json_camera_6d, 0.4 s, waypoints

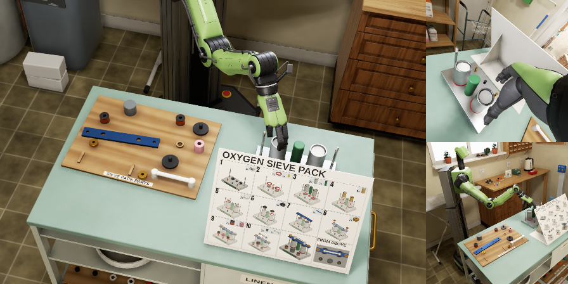R 192 -26 1761, 5 63 78, 24 75 -62, 90, tips 15 -7 124, 23 96 126, 7 99 126, -10 40 66. Base. Camera 1500, 4 -63 -78
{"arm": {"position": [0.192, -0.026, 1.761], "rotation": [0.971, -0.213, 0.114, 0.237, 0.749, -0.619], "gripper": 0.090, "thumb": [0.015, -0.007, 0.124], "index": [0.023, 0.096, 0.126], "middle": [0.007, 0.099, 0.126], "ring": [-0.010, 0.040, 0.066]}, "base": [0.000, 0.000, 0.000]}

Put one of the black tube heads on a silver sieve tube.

{"arm": {"position": [0.127, -0.032, 1.750], "rotation": [0.997, -0.075, 0.018, 0.069, 0.769, -0.636], "gripper": 0.060, "thumb": [0.015, 0.005, 0.124], "index": [0.023, 0.077, 0.126], "middle": [0.007, 0.080, 0.125], "ring": [-0.010, 0.040, 0.065]}, "base": [0.000, 0.000, 0.000]}
